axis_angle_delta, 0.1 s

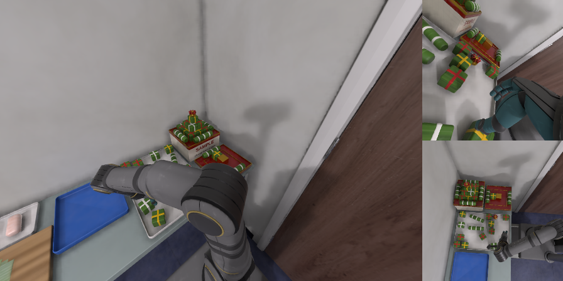R 339 52 71, 0 -1 -100, -32 -95 1, 53, tips 13 7 104, 17 72 105, 3 72 106. Base. Camera 7 103 560, 62 -51 -59, -64 -77 0

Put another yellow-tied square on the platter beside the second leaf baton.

position: -1.8 3.9 -0.5; rotation: 0.11 0.14 -0.98 2.5; gripper: 5.3; thumb: 0.0 0.0 0.0; index: 0.0 0.1 0.0; middle: 0.0 0.0 0.0
base: 0.0 0.0 0.0
